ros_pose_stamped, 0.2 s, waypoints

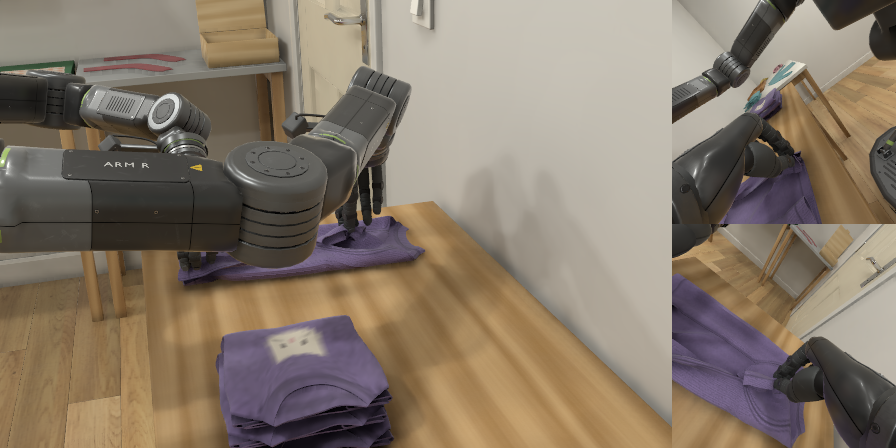R 595 36 49, 0 0 -100, 16 99 0, 0, tips 16 41 125, 23 52 126, 7 50 125, -12 47 122, -28 49 110. L 364 42 39, -6 -36 -93, 16 92 -36, 0, tips 15 -39 126, 22 -53 126, 7 -52 126, -13 -47 122, -28 -49 109. Base. Camera 147 -993 489, 36 86 -37, 91 -40 -5
right_pose: {position: {x: 0.5954, y: 0.0363, z: 0.0490}, orientation: {x: -0.082, y: -0.997, z: 0.001, w: 0.001}}
right_gripper: {position: 0.0000}
right_thumb: {thumb_x: 0.0162, thumb_y: 0.0409, thumb_z: 0.1246}
right_index: {index_x: 0.0225, index_y: 0.0519, index_z: 0.1262}
right_middle: {middle_x: 0.0070, middle_y: 0.0497, middle_z: 0.1251}
right_ring: {ring_x: -0.0125, ring_y: 0.0469, ring_z: 0.1217}
right_little: {little_x: -0.0276, little_y: 0.0493, little_z: 0.1096}
left_pose: {position: {x: 0.3635, y: 0.0422, z: 0.0386}, orientation: {x: -0.082, y: -0.979, z: 0.183, w: 0.017}}
left_gripper: {position: 0.0000}
left_thumb: {thumb_x: 0.0155, thumb_y: -0.0387, thumb_z: 0.1256}
left_index: {index_x: 0.0220, index_y: -0.0526, index_z: 0.1263}
left_middle: {middle_x: 0.0073, middle_y: -0.0524, middle_z: 0.1265}
left_ring: {ring_x: -0.0126, ring_y: -0.0474, ring_z: 0.1216}
left_little: {little_x: -0.0280, little_y: -0.0485, little_z: 0.1090}
base: {forward: 0.0000, left: 0.0000, turn_left: 0.000}

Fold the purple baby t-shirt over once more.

right_pose: {position: {x: 0.5963, y: 0.0394, z: 0.0447}, orientation: {x: -0.082, y: -0.997, z: 0.000, w: 0.000}}
right_thumb: {thumb_x: 0.0208, thumb_y: 0.0817, thumb_z: 0.1002}
right_index: {index_x: 0.0187, index_y: 0.0265, index_z: 0.1130}
right_middle: {middle_x: 0.0052, middle_y: 0.0391, middle_z: 0.1195}
right_ring: {ring_x: -0.0124, ring_y: 0.0475, ring_z: 0.1217}
right_little: {little_x: -0.0277, little_y: 0.0497, little_z: 0.1096}
left_pose: {position: {x: 0.3637, y: 0.0432, z: 0.0364}, orientation: {x: -0.082, y: -0.978, z: 0.189, w: 0.019}}
left_thumb: {thumb_x: 0.0205, thumb_y: -0.0831, thumb_z: 0.0997}
left_index: {index_x: 0.0184, index_y: -0.0273, index_z: 0.1136}
left_middle: {middle_x: 0.0051, middle_y: -0.0393, middle_z: 0.1194}
left_ring: {ring_x: -0.0126, ring_y: -0.0480, ring_z: 0.1215}
left_little: {little_x: -0.0278, little_y: -0.0493, little_z: 0.1090}
base: {forward: -0.0001, left: -0.0001, turn_left: 0.000}
